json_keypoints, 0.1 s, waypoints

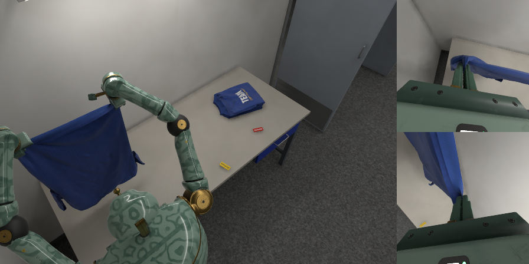R 570 -208 1532, 55 -1 -83, 83 -1 55, 2. L 577 190 1532, 55 -1 -83, -2 -100 0, 4. Base. Camera -331 39 2342, 49 -40 -77, -65 -76 -3
{"right": {"points": [503.9, -206.8, 1632.4, 560.8, -208.3, 1526.1, 579.4, -208.5, 1538.5]}, "left": {"points": [510.8, 191.1, 1632.0, 576.9, 178.0, 1532.0, 577.4, 202.3, 1532.1]}, "base": [0.0, 0.0, 0.000]}

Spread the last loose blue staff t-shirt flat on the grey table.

{"right": {"points": [505.2, -206.3, 1632.1, 562.5, -208.1, 1526.2, 579.2, -208.3, 1537.2]}, "left": {"points": [511.9, 191.2, 1631.5, 577.6, 180.3, 1531.2, 578.0, 200.3, 1531.3]}, "base": [0.0, 0.3, 0.000]}
